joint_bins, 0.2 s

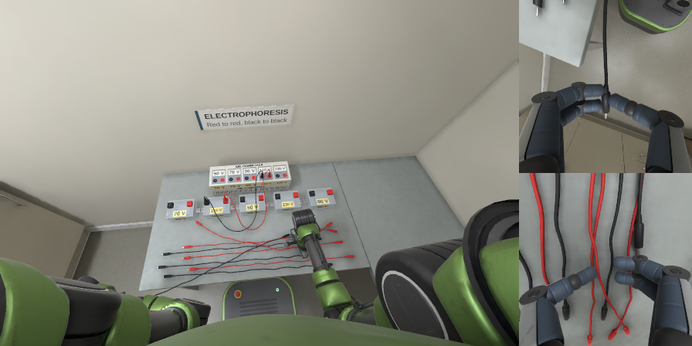R joints -5 -15 94 -4 -109 -8, 313 -207 832, 16 3 -99, 97 21 16, 21, tips 0 -20 129, 12 18 130, -12 19 131. L joints 74 -12 101 -30 -107 -62, 118 498 892, 10 3 -100, -95 -29 -10, 6, tips 0 13 128, 12 -10 131, -12 -11 131. Torso joints 797. Base. Camera 101 -6 1790, 55 -5 -84, -9 -100 0

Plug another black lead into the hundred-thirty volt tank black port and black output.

128 126 137 129 124 128 43 128 128 128 128 128 128 128 128 128 128 128 128 128 128 128 0 128 128 128 128 127 129 128 128 128 128 128 128 128
